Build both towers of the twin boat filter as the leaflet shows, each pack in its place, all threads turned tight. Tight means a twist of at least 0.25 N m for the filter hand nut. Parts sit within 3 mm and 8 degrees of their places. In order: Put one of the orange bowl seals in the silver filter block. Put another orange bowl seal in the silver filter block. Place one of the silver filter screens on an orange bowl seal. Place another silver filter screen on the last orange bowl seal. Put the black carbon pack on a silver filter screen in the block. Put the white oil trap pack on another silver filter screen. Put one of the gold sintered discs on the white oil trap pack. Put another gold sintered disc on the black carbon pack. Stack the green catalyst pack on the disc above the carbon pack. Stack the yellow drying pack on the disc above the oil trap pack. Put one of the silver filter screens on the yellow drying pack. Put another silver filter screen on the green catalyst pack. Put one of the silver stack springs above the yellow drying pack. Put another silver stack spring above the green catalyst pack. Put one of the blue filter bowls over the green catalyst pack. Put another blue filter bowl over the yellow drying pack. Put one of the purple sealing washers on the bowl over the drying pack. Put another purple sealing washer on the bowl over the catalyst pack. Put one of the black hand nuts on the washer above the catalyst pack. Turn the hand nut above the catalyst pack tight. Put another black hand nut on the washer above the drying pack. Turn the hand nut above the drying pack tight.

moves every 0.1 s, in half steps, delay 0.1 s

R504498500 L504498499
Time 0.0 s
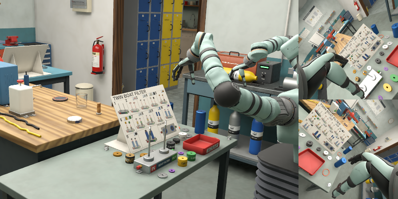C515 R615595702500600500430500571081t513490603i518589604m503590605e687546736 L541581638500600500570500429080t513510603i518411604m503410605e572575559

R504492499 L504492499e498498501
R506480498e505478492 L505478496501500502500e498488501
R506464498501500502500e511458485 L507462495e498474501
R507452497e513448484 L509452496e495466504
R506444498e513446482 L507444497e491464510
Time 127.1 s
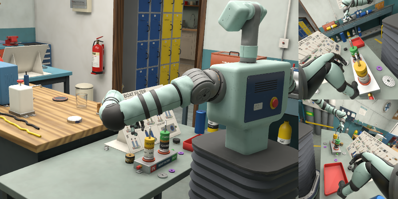C515 R593623706506591458401500487036t513506594i513573595m505537562e676593693 L495639623536592484460500409036t513494594i513427595m505463558e475593537

L546522416502500507500
L561544444502500507500m500500501
L570564472502500507500m500500501
L568574493502502507500
L561578504503502505500
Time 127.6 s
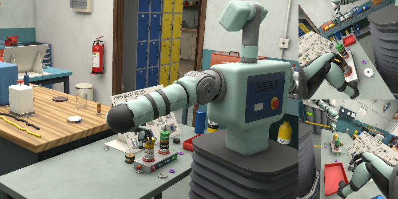C515 R593623705506591458401500487036t513506594i513573595m505537562e676593693 L506649605530595487460500408036t513494594i513428595m505463562e482590520

L557580506503500505500
L550578505502500507500
L534564502502500507500e535560505
L517546501
L507522501
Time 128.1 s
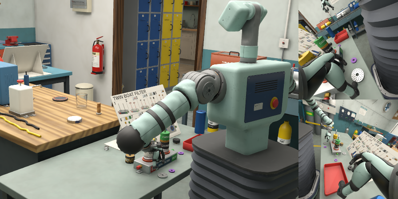C515 R593623705506591458401500487036t513506594i513573595m505537562e676593694 L520670607525596489459500409036t513494594i513428595m505463562e490608522

L503504500502500501500
hold
hold
L503514497
L507528498
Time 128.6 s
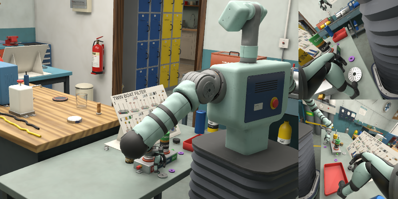C515 R593623705506591458401500487036t513506594i513573595m505537562e676593694 L520673607524597490459500409036t513494594i513428595m505463562e492611522

L507528498
L505520497
L505510497
hold
hold
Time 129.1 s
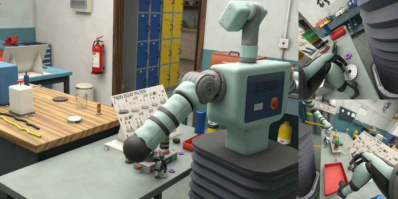C515 R593623705506591458401500487036t513506594i513573595m505537562e676593694 L522679607524597489459500409036t513494594i513428595m505463562e495614523

hold
L501502498t500495497i500505497
hold
L500504500t500496497
L498502499t501497498i501503499
L500500497t501495500i501505500
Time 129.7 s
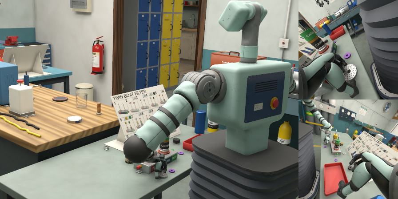C515 R593623705506591458401500487036t513506594i513573595m505537562e676593694 L522680607524597489459500409029t513490591i513432592m505463562e495615523

Lt501495500i501505500
L501494498t500498500i500501500
L500488500t499497500i500504499m500500499
L496468499t500493498i501508497m500500497
L490448497
